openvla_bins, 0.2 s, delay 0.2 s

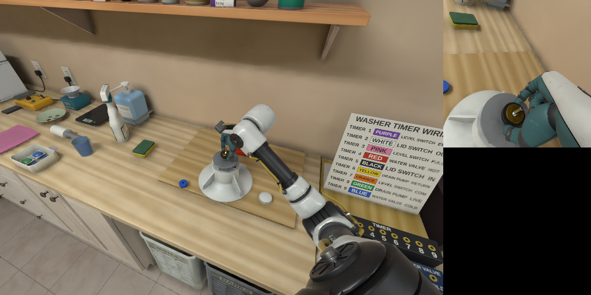R 17 20 720, -16 79 59, -36 -60 71, 21, tips 15 22 124, 15 71 125, 6 45 63, -10 43 56, -22 42 51. Base. Head -35 40. Camera 1537, 0 -76 -65

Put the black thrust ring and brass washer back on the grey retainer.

128 128 128 128 128 128 77 128 123 128 128 133 128 128 128 129 128 128 128 128 128 128 128 128 128 128 128
